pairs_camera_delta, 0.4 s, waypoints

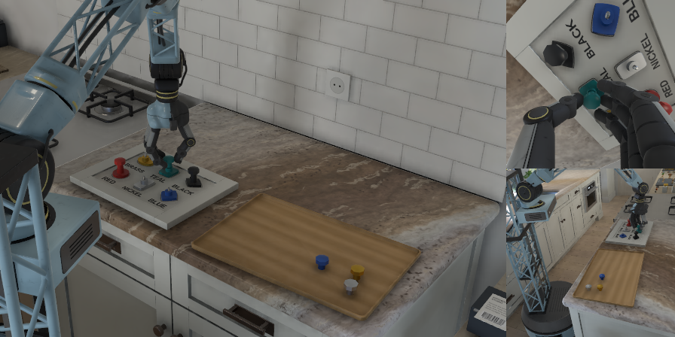R -234 -33 2021, -2 88 47, -98 8 -20, 27, tips 0 -24 175, 30 19 176, 0 27 178, -30 18 176. Camera 1913, 2 -88 -47

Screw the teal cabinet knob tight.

position x=+0 y=+0 z=-2 rotation rx=-1.6 ry=+42.9 rz=+22.6 grip=-15 thumb thumb_x=+0 thumb_y=+7 thumb_z=-3 index index_x=+0 index_y=+0 index_z=+0 middle middle_x=+0 middle_y=-10 middle_z=-3 ring ring_x=+0 ring_y=-1 ring_z=+0
